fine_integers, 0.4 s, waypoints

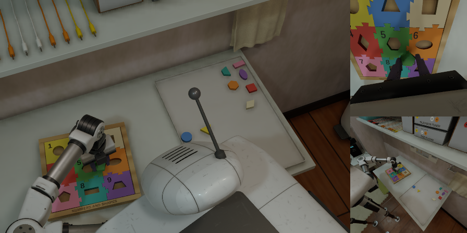R 604 15 74, 0 0 -100, -15 -99 0, 36. Base. Camera -118 264 1426, 45 -34 -83, -60 -80 1
60417,1542,7365,-31322,2291,-67,3619,0,0,0

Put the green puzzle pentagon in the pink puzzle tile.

60127,12278,6560,-31321,1598,-45,3584,-9,-1,1
